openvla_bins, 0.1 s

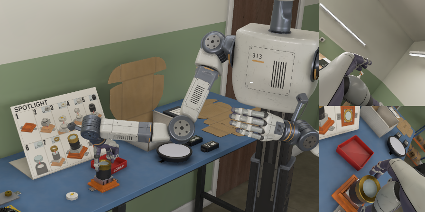R -214 225 2057, -4 93 35, 47 -30 83, 74, tips 15 3 124, 24 92 126, 6 91 125, -10 40 66, -22 39 59. L 208 21 1441, -96 -22 18, 17 6 98, 96, tips 15 12 123, 21 -106 124, 4 -106 125, -13 -107 122, -28 -104 102. Base. Camera 1043, 4 -93 -35

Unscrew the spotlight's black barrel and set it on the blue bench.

128 132 130 128 128 128 197 128 128 128 128 128 128 128 128 128 128 128 128 128 128 128 128 128 128 128 128 128 255 128 128 128 128 128 128 128 128 128 128 128 128 128 128 128 128 128 128
